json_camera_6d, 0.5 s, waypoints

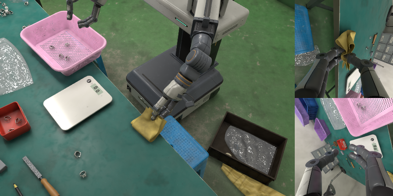R -245 -270 858, -64 68 36, 70 33 63, 25, tips 0 -21 145, 12 20 146, -12 20 146. L 30 66 893, -57 77 29, -53 -7 -85, 0, tips 0 6 146, 12 -5 148, -12 -4 146. Camera 1561, 1 -59 -81
{"right": {"position": [-0.245, -0.270, 0.858], "rotation": [-0.304, -0.657, 0.690, 0.703, 0.335, 0.628], "gripper": 0.025, "thumb": [0.000, -0.021, 0.145], "index": [0.012, 0.020, 0.146], "middle": [-0.012, 0.020, 0.146]}, "left": {"position": [0.030, 0.066, 0.893], "rotation": [0.633, 0.630, -0.450, -0.528, -0.074, -0.846], "gripper": 0.000, "thumb": [0.000, 0.006, 0.146], "index": [0.012, -0.005, 0.148], "middle": [-0.012, -0.004, 0.146]}}

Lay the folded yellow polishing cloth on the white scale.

{"right": {"position": [-0.245, -0.270, 0.858], "rotation": [-0.304, -0.657, 0.690, 0.703, 0.335, 0.628], "gripper": 0.025, "thumb": [0.000, -0.022, 0.145], "index": [0.012, 0.021, 0.147], "middle": [-0.012, 0.021, 0.147]}, "left": {"position": [0.029, 0.062, 0.887], "rotation": [0.633, 0.629, -0.451, -0.530, -0.072, -0.845], "gripper": 0.000, "thumb": [0.000, -0.026, 0.126], "index": [0.012, 0.022, 0.133], "middle": [-0.012, 0.017, 0.134]}}
